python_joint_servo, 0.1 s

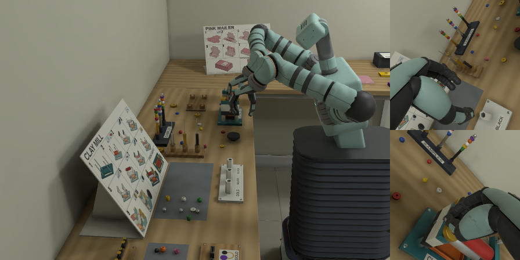R joints 128 53 -84 123 110 -104 137, 483 -34 123, 0 0 -100, 100 -8 0, 0, tips 22 44 98, 20 49 104, 7 52 105. L joints 82 119 -39 114 144 -81 25, 453 361 227, 0 0 -100, -91 43 0, 40, tips 12 -13 104, 20 -66 105, 5 -66 105. Torso joints 127. Base. Camera 468 1680 783, 10 -90 -43, -99 -10 -2
right.servo_j([2.239, 0.917, -1.475, 2.139, 1.915, -1.818, 2.385])
right.gripper.move(0.000)
right.move_thumb(0.022, 0.044, 0.098)
right.move_index(0.020, 0.049, 0.104)
right.move_middle(0.007, 0.052, 0.105)
left.servo_j([1.424, 2.085, -0.686, 1.988, 2.508, -1.406, 0.433])
left.gripper.move(0.040)
left.move_thumb(0.012, -0.013, 0.104)
left.move_index(0.020, -0.066, 0.105)
left.move_middle(0.005, -0.066, 0.105)
torso.move(0.127)
base.move(0.000, 0.000, 0.000)

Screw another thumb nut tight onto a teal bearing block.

right.servo_j([2.317, 0.873, -1.551, 2.111, 2.005, -1.866, 2.560])
right.move_thumb(0.015, 0.042, 0.099)
right.move_index(0.018, 0.044, 0.103)
right.move_middle(0.005, 0.043, 0.102)
left.servo_j([1.426, 2.089, -0.685, 1.992, 2.510, -1.406, 0.435])
left.move_thumb(0.013, -0.013, 0.104)
base.move(0.000, 0.000, 0.001)
